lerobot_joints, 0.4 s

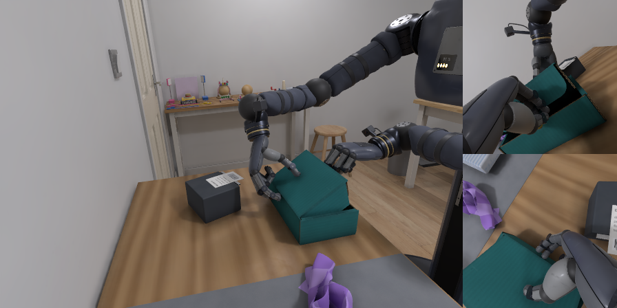R joints 59 10 -50 53 74 -80 36, 598 2 88, -61 49 -62, 78 23 -59, 60, tips 16 8 124, 23 86 126, 6 80 124, -10 40 66, -21 39 60. L joints 51 22 -101 116 -27 -94 96, 475 -2 81, 60 -4 -80, -80 5 -60, 0, tips 16 -41 124, 23 -51 125, 5 -45 121, -10 -41 61, -22 -40 55. Torso joints 713. Base. Camera 858 549 413, -21 -91 -37, -97 25 -7
{"right_j1.pos": 58.6, "right_j2.pos": 10.3, "right_j3.pos": -49.6, "right_j4.pos": 52.5, "right_j5.pos": 74.1, "right_j6.pos": -79.8, "right_j7.pos": 35.8, "right_grip.pos": 63, "right_thumb_x.pos": 16.2, "right_thumb_y.pos": 7.9, "right_thumb_z.pos": 124.4, "right_index_x.pos": 23.3, "right_index_y.pos": 85.9, "right_index_z.pos": 125.5, "right_middle_x.pos": 6.3, "right_middle_y.pos": 80.1, "right_middle_z.pos": 124.4, "right_ring_x.pos": -10.3, "right_ring_y.pos": 40.2, "right_ring_z.pos": 66.0, "right_little_x.pos": -21.2, "right_little_y.pos": 39.3, "right_little_z.pos": 59.7, "left_j1.pos": 51.4, "left_j2.pos": 22.3, "left_j3.pos": -100.9, "left_j4.pos": 116.0, "left_j5.pos": -26.9, "left_j6.pos": -93.8, "left_j7.pos": 96.4, "left_grip.pos": 0, "left_thumb_x.pos": 16.5, "left_thumb_y.pos": -41.4, "left_thumb_z.pos": 123.7, "left_index_x.pos": 23.2, "left_index_y.pos": -50.6, "left_index_z.pos": 125.1, "left_middle_x.pos": 5.1, "left_middle_y.pos": -45.1, "left_middle_z.pos": 121.2, "left_ring_x.pos": -9.6, "left_ring_y.pos": -40.9, "left_ring_z.pos": 60.9, "left_little_x.pos": -21.5, "left_little_y.pos": -40.4, "left_little_z.pos": 55.2, "t1.pos": 713.4, "forward.pos": 0.0, "left.pos": 0.0, "turn_left.pos": 0.0}

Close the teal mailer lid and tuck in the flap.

{"right_j1.pos": 57.6, "right_j2.pos": 9.5, "right_j3.pos": -49.9, "right_j4.pos": 50.5, "right_j5.pos": 73.5, "right_j6.pos": -78.1, "right_j7.pos": 34.1, "right_grip.pos": 62, "right_thumb_x.pos": 12.2, "right_thumb_y.pos": 11.5, "right_thumb_z.pos": 124.4, "right_index_x.pos": 23.2, "right_index_y.pos": 86.7, "right_index_z.pos": 125.5, "right_middle_x.pos": 6.1, "right_middle_y.pos": 85.6, "right_middle_z.pos": 125.4, "right_ring_x.pos": -10.3, "right_ring_y.pos": 40.2, "right_ring_z.pos": 65.8, "right_little_x.pos": -21.6, "right_little_y.pos": 39.3, "right_little_z.pos": 59.6, "left_j1.pos": 51.6, "left_j2.pos": 23.0, "left_j3.pos": -100.7, "left_j4.pos": 116.0, "left_j5.pos": -26.9, "left_j6.pos": -93.2, "left_j7.pos": 96.6, "left_grip.pos": 0, "left_thumb_x.pos": 15.4, "left_thumb_y.pos": -48.3, "left_thumb_z.pos": 121.7, "left_index_x.pos": 22.4, "left_index_y.pos": -47.9, "left_index_z.pos": 124.1, "left_middle_x.pos": 6.0, "left_middle_y.pos": -50.1, "left_middle_z.pos": 124.1, "left_ring_x.pos": -9.6, "left_ring_y.pos": -41.0, "left_ring_z.pos": 61.0, "left_little_x.pos": -20.5, "left_little_y.pos": -39.5, "left_little_z.pos": 56.2, "t1.pos": 713.1, "forward.pos": 0.1, "left.pos": 0.0, "turn_left.pos": 0.0}
